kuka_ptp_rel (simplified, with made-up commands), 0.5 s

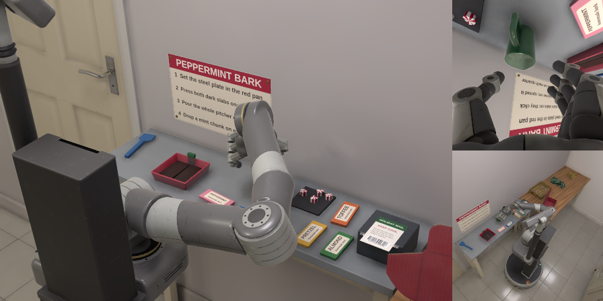R joints 98 79 108 135 -94 62 -96, 527 -68 139, 58 33 -75, -51 86 -2, 94, tips 0 -60 176, 30 57 178, 0 57 178, -30 57 178. Torso joints 669. Camera -762 -854 1049, 71 49 -51, 55 -84 -5

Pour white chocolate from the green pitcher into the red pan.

PTP_REL {A1 2.29, A2 5.47, A3 -0.93, A4 -2.70, A5 3.88, A6 -0.35, A7 -10.81}
GRIP(94.3)
